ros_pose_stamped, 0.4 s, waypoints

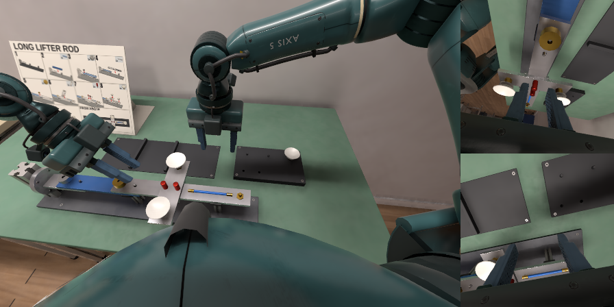R 408 -36 157, 0 1 -100, -28 -96 0, 63. L 359 165 166, -15 -55 -82, 96 -28 1, 28. Base. Head -10 50. Camera 105 -13 486, 63 -11 -77, -17 -98 0
right_pose: {position: {x: 0.4083, y: -0.0355, z: 0.1570}, orientation: {x: -0.990, y: 0.142, z: 0.001, w: 0.003}}
right_gripper: {position: 0.0625}
left_pose: {position: {x: 0.3595, y: 0.1649, z: 0.1661}, orientation: {x: 0.764, y: 0.573, z: -0.236, w: 0.180}}
left_gripper: {position: 0.0278}
base: {forward: 0.0000, left: 0.0000, turn_left: 0.000}
head: {pan: -0.173, tilt: 0.873}

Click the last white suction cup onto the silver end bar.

right_pose: {position: {x: 0.4196, y: -0.1290, z: 0.1236}, orientation: {x: -0.990, y: 0.141, z: 0.002, w: 0.001}}
left_pose: {position: {x: 0.3771, y: 0.2213, z: 0.1927}, orientation: {x: 0.787, y: 0.588, z: -0.150, w: 0.113}}
base: {forward: -0.0001, left: 0.0000, turn_left: 0.000}
